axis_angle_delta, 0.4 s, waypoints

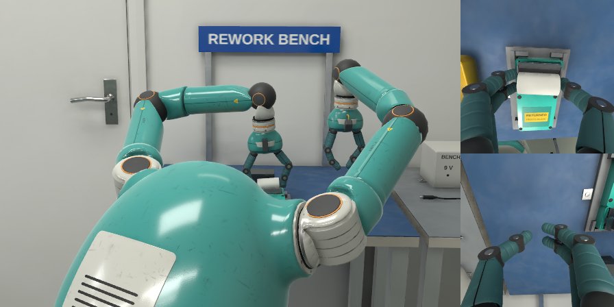R 603 -32 913, 1 1 -100, -55 84 0, 14, tips 0 -16 145, 12 15 147, -12 15 147. L 500 134 855, 10 -4 -99, 54 -84 8, 58, tips 0 40 145, 12 -35 147, -12 -35 147. Base. Camera -773 -641 1309, 79 56 -24, 58 -82 0

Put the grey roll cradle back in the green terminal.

right position: 0.0 0.0 0.0; gripper: 1.5; thumb: 0.0 0.0 0.0; index: 0.0 0.0 0.0; middle: 0.0 0.0 0.0
left position: 0.1 0.0 -0.6; rotation: 0.30 0.95 0.03 5.4; gripper: 4.4; thumb: 0.0 -1.7 -0.3; index: 0.0 1.3 -0.2; middle: 0.0 1.3 -0.2
base: 0.0 0.0 0.0
